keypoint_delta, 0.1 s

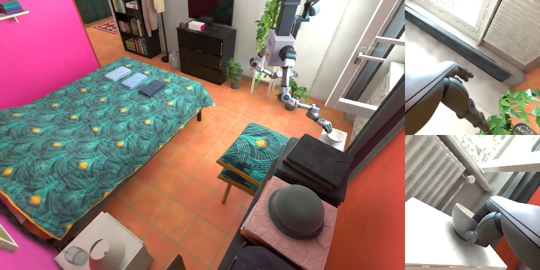R 1125 1317 1276, 36 74 -57, 41 -67 -61, 4, tips 15 34 124, 21 54 126, 5 52 124, -12 56 121, -33 71 109. L 1054 1298 2149, 61 71 36, -78 62 10, 96, tips 15 12 123, 26 -105 124, 5 -106 125, -16 -106 122, -40 -102 103. Base. Camera 1531, -1 73 69, 100 1 0

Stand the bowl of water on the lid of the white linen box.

R499501501499503502503497497t500498500i500502500m500503500r500503500l499503500 L500500500 B500500500
